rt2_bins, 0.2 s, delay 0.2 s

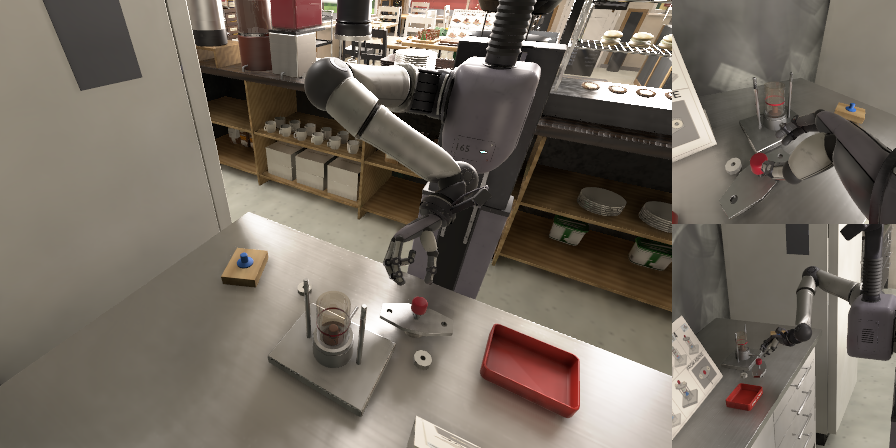R 470 -5 103, 62 38 -69, 54 -84 3, 34, tips 13 16 104, 20 63 105, 5 62 105, -8 34 55. Base. Camera 888 68 510, -71 -38 -59, -48 87 2

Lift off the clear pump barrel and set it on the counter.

0 138 120 135 113 139 149 50 128 127 128 128 129 128 128 130 128 128 128 128 128 128 128
